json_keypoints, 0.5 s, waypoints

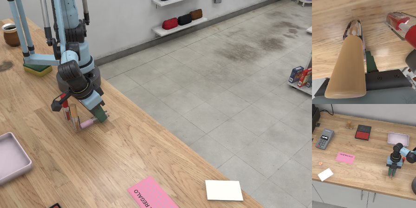R 192 121 18, -24 24 -94, -71 -71 0, 18. Camera 919 347 671, -78 -5 -63, -8 100 2
{"arm": {"points": [220.6, 91.5, 130.3, 204.9, 134.1, 17.6, 178.1, 107.2, 17.6]}}

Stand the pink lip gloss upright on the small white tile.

{"arm": {"points": [225.5, 102.7, 149.2, 204.9, 138.1, 35.9, 191.3, 123.3, 35.5]}}
